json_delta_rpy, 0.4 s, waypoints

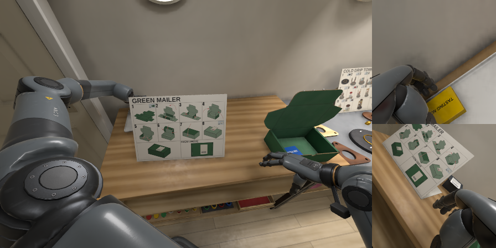R 469 -136 926, 5 13 -99, 50 85 14, 96, tips 17 -13 122, 29 106 123, 6 107 125, -18 108 121. L 588 635 841, 2 1 -100, -77 -63 -3, 65, tips 17 -7 124, 27 -88 125, 6 -89 125, -16 -89 121. Base. Head 29 45. Camera 122 40 1401, 62 34 -70, 48 -88 0

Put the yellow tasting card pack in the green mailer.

{"right": {"position": {"x": -0.5, "y": -0.2, "z": 0.1}, "thumb": {"thumb_x": -0.1, "thumb_y": 0.0, "thumb_z": -0.2}, "index": {"index_x": 0.4, "index_y": -0.3, "index_z": 0.0}, "middle": {"middle_x": 0.0, "middle_y": 0.4, "middle_z": -0.1}, "ring": {"ring_x": -0.4, "ring_y": -0.1, "ring_z": 0.1}}, "left": {"position": {"x": -0.4, "y": 0.8, "z": -12.3}, "rotation": {"roll": 0.1, "pitch": -0.2, "yaw": 0.0}, "grip": 0.69, "thumb": {"thumb_x": 0.0, "thumb_y": 2.0, "thumb_z": 0.0}, "index": {"index_x": 0.1, "index_y": 0.1, "index_z": 0.0}, "middle": {"middle_x": 0.0, "middle_y": 1.8, "middle_z": 0.0}, "ring": {"ring_x": -0.2, "ring_y": 0.2, "ring_z": 0.0}}}
